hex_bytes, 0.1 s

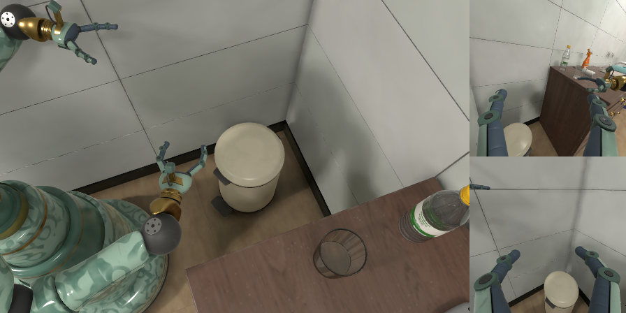R -100 623 300, 15 16 98, 99 -7 -14, 60, tips 0 -36 96, 0 35 97. L -260 557 494, 97 7 -24, -23 -13 -96, 83, tips 0 50 96, 0 -49 97. Camera 1545, -1 91 41, 100 1 0

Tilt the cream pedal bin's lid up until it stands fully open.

7BC7F586678A75685D79280081D7FB8007D67FB800800800800800800000800800800800800800
